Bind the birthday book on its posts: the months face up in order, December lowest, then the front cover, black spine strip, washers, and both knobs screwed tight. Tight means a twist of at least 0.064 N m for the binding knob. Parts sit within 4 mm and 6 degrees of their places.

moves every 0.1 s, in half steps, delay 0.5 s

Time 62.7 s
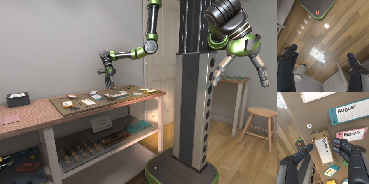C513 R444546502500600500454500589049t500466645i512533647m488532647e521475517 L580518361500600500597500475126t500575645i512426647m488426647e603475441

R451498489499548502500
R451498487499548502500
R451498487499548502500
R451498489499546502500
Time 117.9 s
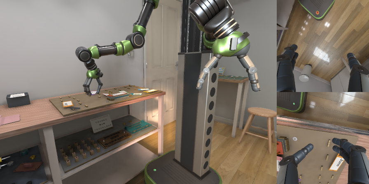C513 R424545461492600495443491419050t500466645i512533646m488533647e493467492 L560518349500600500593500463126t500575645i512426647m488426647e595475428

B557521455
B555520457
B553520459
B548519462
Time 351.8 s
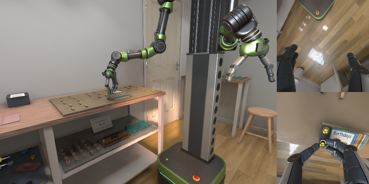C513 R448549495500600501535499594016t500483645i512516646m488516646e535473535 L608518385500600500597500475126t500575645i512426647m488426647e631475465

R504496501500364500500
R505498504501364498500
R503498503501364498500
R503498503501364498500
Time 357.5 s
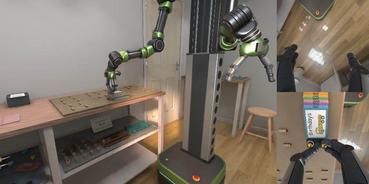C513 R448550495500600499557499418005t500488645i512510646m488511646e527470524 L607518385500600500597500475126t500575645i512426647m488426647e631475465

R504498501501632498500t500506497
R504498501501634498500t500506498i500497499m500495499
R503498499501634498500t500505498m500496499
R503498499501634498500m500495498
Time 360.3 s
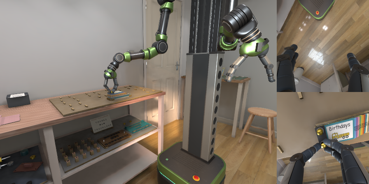C513 R448550495501600499585500553005t500487645i512510646m488510646e541474536 L607518385500600500597500475126t500575645i512426647m488426647e631475465

Ri500503500
hold
Rt500499500
Ri500502500m500501500
R502496501500492500500m500501500
R502494501500478500500m500502500
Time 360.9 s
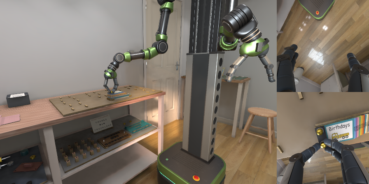C513 R448550495500600500585500553010t500485646i512512647m488512646e541474536 L608518385500600500597500475126t500575645i512426647m488426647e631475465

R502492501500452500500
R502494501500420500500
R502496501500396500500
R503496499497378501500
R503498499497370501500
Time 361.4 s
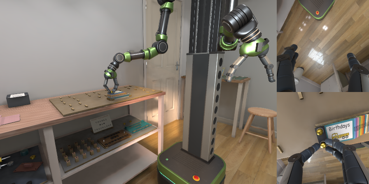C513 R448550495500600500583500555014t500483646i512514647m488514646e541474536 L608518385500600500597500475126t500575645i512426647m488426647e631475465

R500498500497364501500
R502498501498364499500
R502496501498364499500
R504496501500364500500
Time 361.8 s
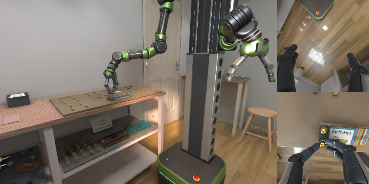C513 R448549495501600501549499587015t500483646i512515647m488515646e536473535 L608518385500600500597500475126t500575645i512426647m488426647e631475465

R504496501500364500500
R504498501501364498500
R503498503501364498500
R503498503501364498500
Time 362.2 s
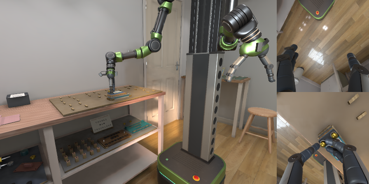C513 R448549495500600500471500596015t500483646i512515647m488515646e522469532 L608518385500600500597500475126t500575645i512426647m488426647e631475465

R503496503501364498500
R504496501501364498500
R504496501502364501500
R501498503502364501500
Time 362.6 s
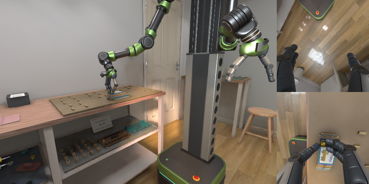C513 R449549495499600500410499544015t500483646i512515647m488515646e510463526 L607518385500600500597500475126t500575645i512426647m488426647e631475465

R503498503502364501500
R501498503502364501500
R501498503502364501500
R499498502502364501500
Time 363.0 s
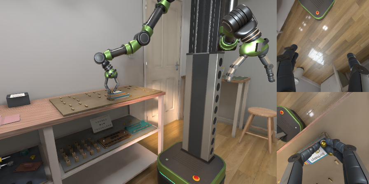C513 R449549495500600499403500474015t500483646i512515647m488515646e506459521 L607518385500600500597500475126t500575645i512426647m488426647e631475465

R499498502502364501500
R501498503502364501500
R501498503502364501500
R502498501500364500500
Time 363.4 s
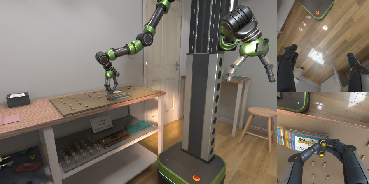C513 R448549495500600499462499408015t500483646i512515647m488515646e515464519 L608518385500600500597500475126t500575645i512426647m488426647e631475465

R500498500499364502500
R500498500499366502500
R500498500499374502500
R500500500499382502500
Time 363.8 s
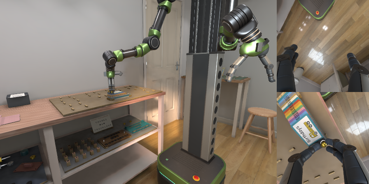C513 R448549495500600499541499409015t500483646i512515647m488515646e528470524 L608518385500600500597500475126t500575645i512426647m488426647e631475465

R500502500499404504500
R499506502499428504500
R499504502499456502500
hold
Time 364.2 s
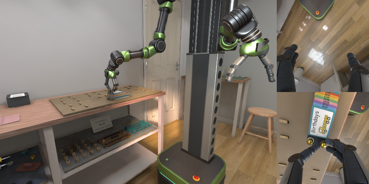C513 R448549495501600500595499468015t500483646i512515647m488515646e538474532 L608518385500600500597500475126t500575645i512426647m488426647e631475465

hold
Rt500503500i500497500m500498500
Rt500506500i500495500m500496500
Ri500495500
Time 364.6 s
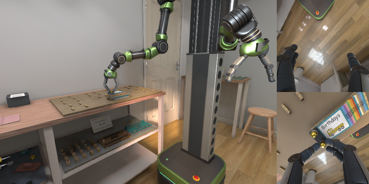C513 R448550495500600500598500522015t500483646i512515647m488515646e541474535 L608518385500600500597500475126t500575645i512426647m488426647e631475465

Rt500501500i500495500m500496501
Ri500494500m500495500
Rt500505498i500498499m500499499
Rt500509497i500497498m500497498
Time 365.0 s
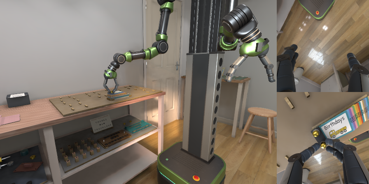C513 R448550495500600500596500527012t500485646i512514647m488515646e541474535 L608518385500600500597500475126t500575645i512426647m488426647e631475465

Rt500512495i500495497m500495497
hold
Rt500510496
hold
hold
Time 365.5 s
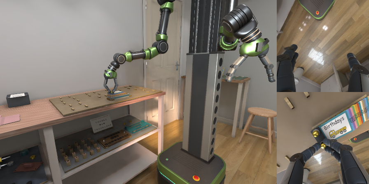C513 R448550495500600500596500527007t500486646i512509647m488511647e541474535 L608518385500600500597500475126t500575645i512426647m488426647e631475465

R504498501500522500500
R504498501500546500500
R503498503500576500500
R503498503500598500500
R503498503500616500500
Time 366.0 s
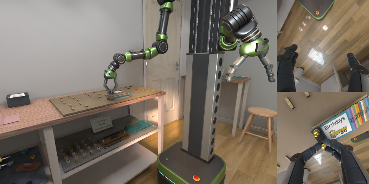C513 R448550495500600500596500527005t500488645i512509647m488511646e541474535 L607518385500600500597500475126t500575645i512426647m488426647e631475465

R503498503499626502500
R503498503501632503500
R503498503502634501500
R503498503503634499500
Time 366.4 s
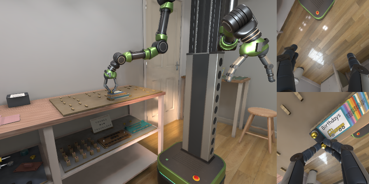C513 R448550495501600500600499505005t500488646i512509646m488511646e540474534 L607518385500600500597500475126t500575645i512426647m488426647e631475465

R504498501503634499500
R504498501503634499500
R504498501503634499500
R504498501501634498500
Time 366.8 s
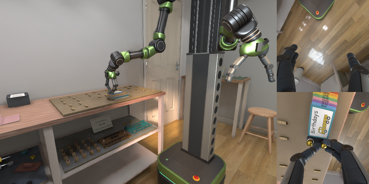C513 R448550496500600499572499431005t500488645i512509646m488512646e531471526 L608518385500600500597500475126t500575645i512426647m488426647e631475465

R504498501501632498500
R504498501500632500500
R502498501500632500500t500508497m500493497
R502498501500634500500
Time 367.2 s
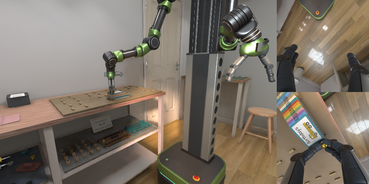C513 R448550496500600499500499400005t500488645i512509646m488512646e517465519 L608518385500600500597500475126t500575645i512426647m488426647e631475465

R502498501499634497500
R502498501498634499500
R502498501498634499500
R502498501498634499500
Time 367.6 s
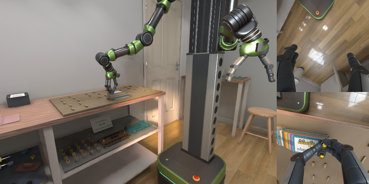C513 R449550495499600500428499430005t500489645i512509646m488512646e507459519 L608519385500600500597500475126t500575645i512426647m488426647e631475465

R502498501498634499500
R502498501500634500500
R502498501500634500500
R502500501499634502500
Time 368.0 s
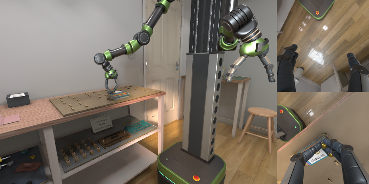C513 R449550495500600500400500503005t500489645i512509646m488512646e507461524 L607518385500600500597500475126t500575645i512426647m488426647e631475465

R501500503499634502500
R501500503499634502500
R500498504499634502500
R500498504499632504500
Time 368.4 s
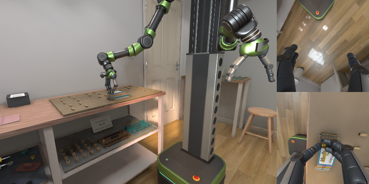C513 R448550495500600500425500566005t500489645i512510647m488512646e514465529 L607518385500600500597500475126t500575645i512426647m488426647e631475465

R502498505500628504500
R501498503500614504500m500496499
R501498503500594504500
R501498503500566504500
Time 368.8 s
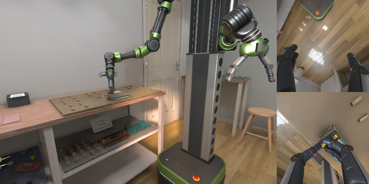C513 R448550494501600501495499600005t500488646i512510647m488511645e527471534 L608518385500600500597500475126t500575645i512426647m488426647e631475465

R501498503500536504500
hold
R503498503501504503500
hold
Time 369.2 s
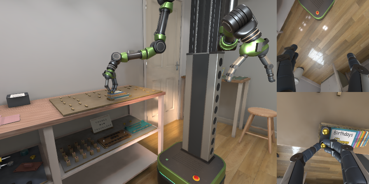C513 R448550495502600500571499571005t500487646i512509646m488510645e539474535 L607518385500600500597500475126t500575645i512426647m488426647e631475465

hold
hold
Rt500505498i500497499m500498499
Rt500499500i500499500m500499500
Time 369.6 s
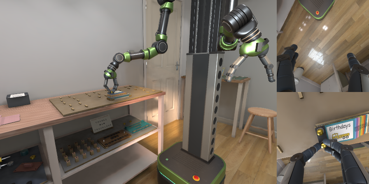C513 R448550495501600499585500553005t500488646i512509646m488511646e541474535 L608518385500600500597500475126t500575645i512426647m488426647e631475465

Rt500498500i500502500m500502500
Rt500498500i500503500m500503500
Rt500498500i500504500m500504500
Rm500502500
Rm500499500
Rm500499500
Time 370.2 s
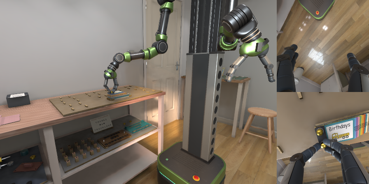C513 R448550495501600500585500553007t500485646i512509647m488511646e541474536 L608518385500600500597500475126t500575645i512426647m488426647e631475465

R502496501500492500500i500502500m500500501
R503492497500478500500m500501501
R505492498500452500500t500500499
R504494500500422500500m500501500
R504496501500400500500
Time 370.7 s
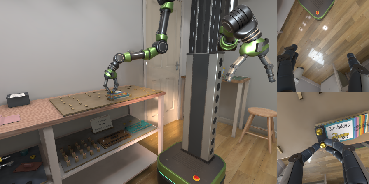C513 R448550495500600500585500553012t500484646i512513647m488513646e541474536 L608518385500600500597500475126t500575645i512426647m488426647e631475465

R503498499497388501500
R502498501497384501500
R502498501497384501500
R501496503500384500500
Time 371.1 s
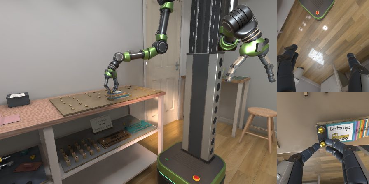C513 R449549495501600501570499572014t500484645i512514647m488514647e540474536 L608518385500600500597500475126t500575645i512426647m488426647e631475465

R501496503500384500500
R503498503500384500500
R503498503498386499500
R503500503499398497500
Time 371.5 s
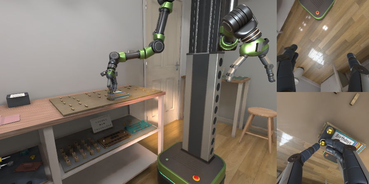C513 R449549494500600500509500600014t500484645i512515647m488515647e532472535 L608518385500600500597500475126t500575645i512426647m488426647e631475465

R503502503499420497500
R504504501501448498500
R504502501500472500500
hold
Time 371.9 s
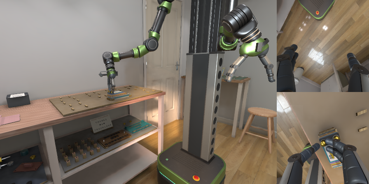C513 R449549495499600500443499582014t500484645i512515647m488515647e519468531 L607518385500600500597500475126t500575645i512426647m488426647e631475465

R502498501500498500500
Rt500504500m500495500
hold
Rt500504500m500495500
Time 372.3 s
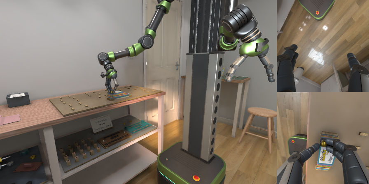C513 R449550495500600500417500555014t500484645i512515647m488515647e513465529 L607518385500600500597500475126t500575645i512426647m488426647e631475465

Rt500504500m500495500
Rt500502500m500495500
Rt500499500m500495500
Rt500511495i500490497m500492496
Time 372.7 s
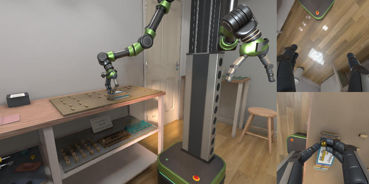C513 R449550495500600500416500554010t500486645i512516647m488512647e512464528 L608518385500600500597500475126t500575645i512426647m488426647e631475465

R502500501t500524487i500481492m500484491
Rt500531480i500473487m500479487
Rt500527482i500473486
R501500503500506500500t500525484i500472486
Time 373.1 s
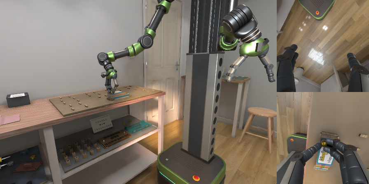C513 R449550495500600500416500554007t500488646i512516647m488507647e512464528 L608518385500600500597500475126t500575645i512426647m488426647e631475465

R502504505500518500500t500520487i500479489m500487492
R503504503500536500500t500521487i500478489
R503504503500554500500t500522486m500486492
R503504503501568498500
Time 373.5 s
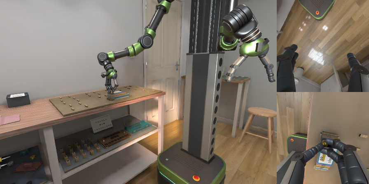C513 R449550495500600499416500554000t500495641i512514646m488498642e512464528 L608518385500600500597500475126t500575645i512426647m488426647e631475465

R503504503501574498500
R505504504501576498500
R505506504500576500500
R505506504500576500500
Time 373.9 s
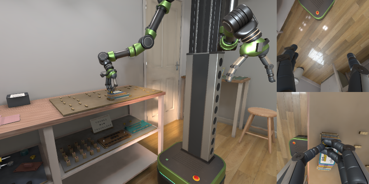C513 R449549494499600499427500568000t500497641i512511645m488498642e515466530 L608519385500600500597500475126t500575645i512426647m488426647e631475465

R505504504501576498500
R505504504501576498500
R507506505499574497500
R507506505498574499500
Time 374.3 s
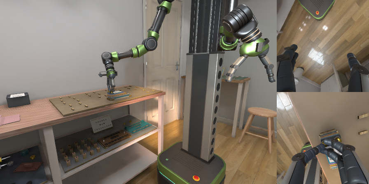C513 R448549494499600500463500593000t500497641i512511645m488498642e522469532 L608519385500600500597500475126t500575645i512426647m488426647e631475465

R507506505500576500500
R507506505500576500500
R507506503501576498500
R507506503501576498500
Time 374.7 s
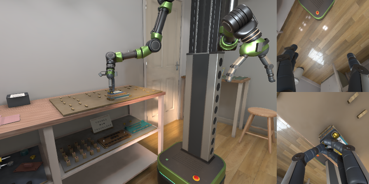C513 R448549494500600500501500600000t500497641i512511645m488498642e528471534 L608519385500600500597500475126t500575645i512426647m488426647e631475465

R507506503501576498500
R509506504500568500500
R507506503498556499500
R507506503500540500500
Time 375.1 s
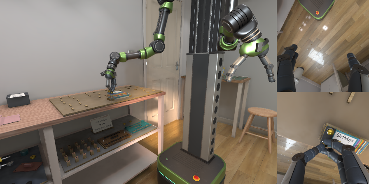C513 R447549494499600500549500587000t500497641i512509645m488498642e536474535 L608519385500600500597500475126t500575645i512426647m488426647e631475465

R507506503500522500500
hold
hold
hold
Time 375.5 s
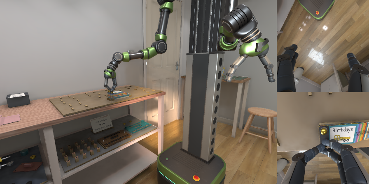C513 R447549494500600500579500561000t500497641i512505644m488498642e540474535 L608518385500600500597500475126t500575645i512426647m488426647e631475465

R507504503t500520488i500486493m500488493
Rt500515492i500490495m500492496
R509502504501490498500t500509495i500495497m500496498
R509502504501478498500t500504499i500499500m500500501
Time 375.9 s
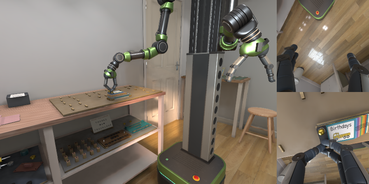C513 R447549494499600500585501553000t500497641i512505643m488498642e541474535 L608518385500600500597500475126t500575645i512426647m488426647e631475465

R509502504501468498500t500501501i500502501m500502502
R509502504500468500500t500499501i500504501m500503502
R507504503500476500500t500499501i500504501m500503502
Rt500500501i500503501m500503502
R507504503501492498500t500498501i500504501m500506503
R507506503501492498500t500493502i500506502m500512504
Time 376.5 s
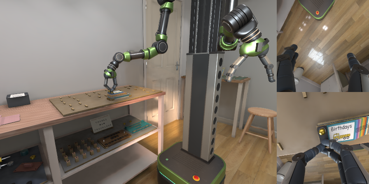C513 R447549494499600500579500562000t500496642i512505644m488499643e540474535 L608518385500600500597500475126t500575645i512426647m488426647e631475465

Rt500490502i500508502m500516503
R507504503t500491502
Ri500509503m500517505
Ri500509503m500517505
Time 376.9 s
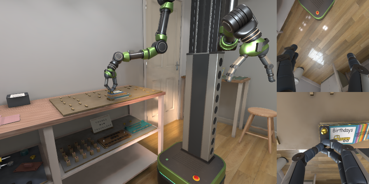C513 R447549494499600500572501569000t500494643i512507644m488499643e540474536 L608518385500600500597500475126t500575645i512426647m488426647e631475465

Ri500508503m500518506
Ri500503501m500504501
Ri500499500m500497500
Ri500497499m500495499
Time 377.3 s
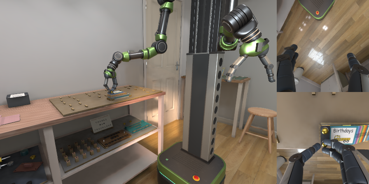C513 R447549494499600500570501572007t500484646i512512645m488505642e540474536 L607519385500600500597500475126t500575645i512426647m488426647e631475465

hold
R501498503500496500500i500498499
R501498503500484500500
R501496503500464500500
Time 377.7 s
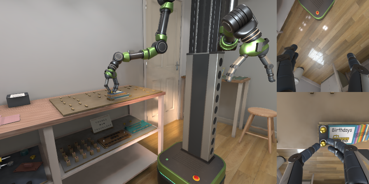C513 R448550494500600500570500572018t500484646i512518648m488519647e540474536 L608518385500600500597500475126t500575645i512426647m488426647e631475465

R504496501500432500500
R504498501500408500500
R504502501498410499500
R502504501498430499500
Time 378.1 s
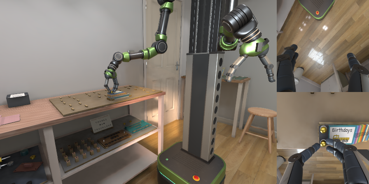C513 R448550494500600500568500574015t500484646i512516647m488516647e540474536 L608518385500600500597500475126t500575645i512426647m488426647e631475465

R502504501498460499500
hold
hold
Rt500505500i500496500m500495500
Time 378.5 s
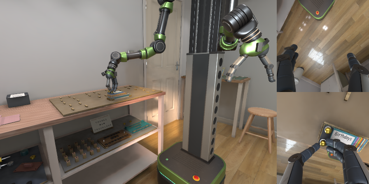C513 R449550494500600501528499596015t500484646i512516647m488516647e534473535 L608518385500600500597500475126t500575645i512426647m488426647e631475465

Ri500495500
Rt500506500i500495500m500494500
Rt500500499i500500499m500494500
Rt500500499m500494500
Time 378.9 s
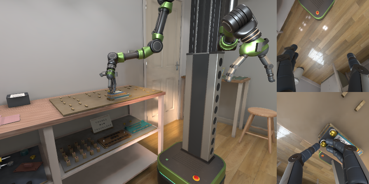C513 R449550494500600500511500599015t500484646i512516647m488516647e531472535 L607518385500600500597500475126t500575645i512426647m488426647e631475465

Rt500503499i500497499m500499499
Rt500515494i500487496m500492495
Rt500526487i500479492m500483491
R502498501500502500500t500522489i500481492m500487494
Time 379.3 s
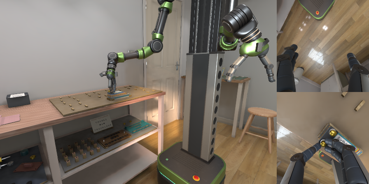C513 R449550494500600500511500599008t500487646i512514647m488510647e531472535 L608518385500600500597500475126t500575645i512426647m488426647e631475465

R501500503500512500500i500479491m500492496
R503500503500526500500t500522488i500476489m500492496
R501500503500546500500t500525485i500473487m500490494
R503500503500562500500t500528482i500471485m500488492
